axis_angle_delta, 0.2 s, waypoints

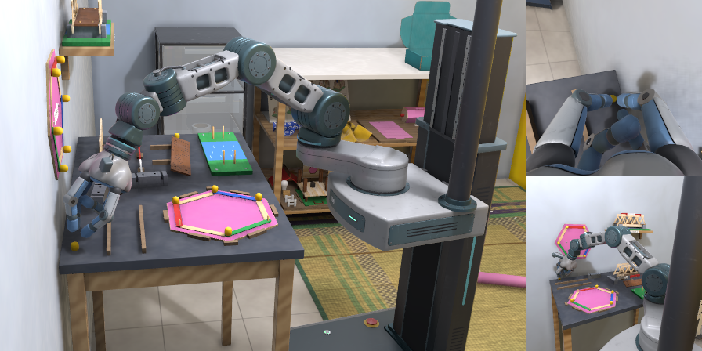R 795 71 825, 50 24 -83, 44 -90 0, 19, tips 0 -18 157, 20 0 157, 0 20 158, 24 0 98. Camera 903 1321 1442, -34 -86 -38, -93 35 4

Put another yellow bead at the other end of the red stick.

position: 0.4 0.4 -0.8; rotation: -0.64 -0.48 -0.59 0.9; thumb: 0.0 0.1 0.0; index: 0.0 0.0 0.0; middle: 0.0 0.0 0.0; ring: 0.0 0.0 0.0
